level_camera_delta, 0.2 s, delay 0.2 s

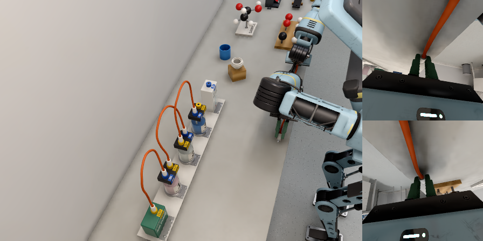R 457 1080 1221, 24 79 57, -93 0 38, 14. L 281 1077 784, -24 78 -58, 93 0 -38, 14. Base. Camera 1103, -9 76 64, 99 12 0

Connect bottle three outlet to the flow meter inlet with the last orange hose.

R479440493482500518486 L482440495525498503486 B500500500
